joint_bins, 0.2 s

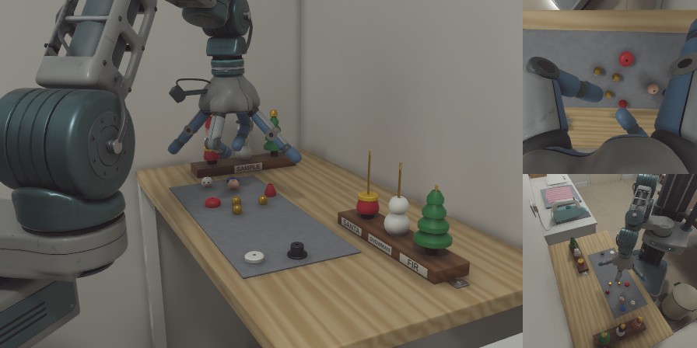R joints 75 -82 32 82 1 66 0, 546 -110 100, 0 -1 -100, 100 9 0, 30, tips 0 -25 128, 124 0 138, 0 24 128, -124 0 138. Torso joints 510. Camera -289 -586 370, 85 43 -30, 44 -90 -2

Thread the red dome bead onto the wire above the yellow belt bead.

124 120 134 134 128 116 140 47 128 128 128 128 128 128 128 128 128 128 128 128 127
